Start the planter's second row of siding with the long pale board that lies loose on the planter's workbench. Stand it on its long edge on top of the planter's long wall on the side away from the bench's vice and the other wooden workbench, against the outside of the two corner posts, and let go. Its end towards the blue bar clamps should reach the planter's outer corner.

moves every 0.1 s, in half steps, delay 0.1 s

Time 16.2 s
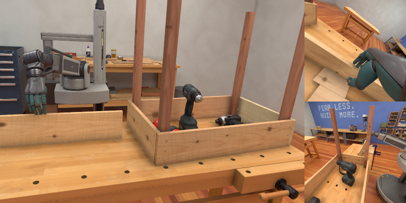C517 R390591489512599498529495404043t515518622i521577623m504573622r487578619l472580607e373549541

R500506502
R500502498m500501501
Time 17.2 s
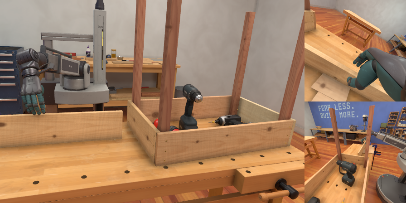C517 R390589484523597503529496404045t515517622i521578623m504578623r487578619l472580607e369548533

R492504496513500479500
R494504498509498484500
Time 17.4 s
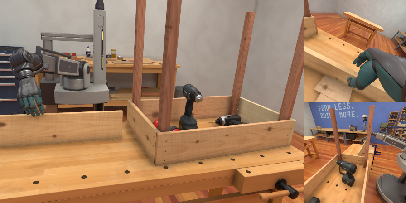C517 R390589484532594507528498404045t515517622i521578623m504578623r487578619l472580607e365549530

R494504498507500488500
R498502498
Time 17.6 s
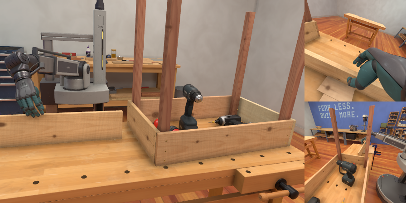C517 R389590483538592511529499404045t515517622i521578623m504578623r487578619l472580607e362551528

hold
hold
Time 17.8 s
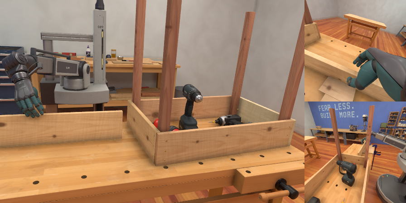C517 R389590483541590512528500404045t515517622i521578623m504578623r487578619l472580607e361551527

R500522498t500502500i500498500m500498500r500498500l500498500
R500542498t500505500i500495500m500494500r500495500l500495501
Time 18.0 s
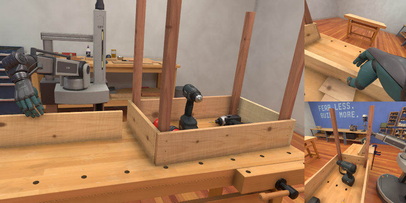C517 R389590483541591512528500404045t515517622i521578623m504578623r487578619l472580607e361551527

R502552500500498500500t500508500i500491500m500491500r500491500l500492501
R502552500t500510500i500490500m500489500r500490500l500490501
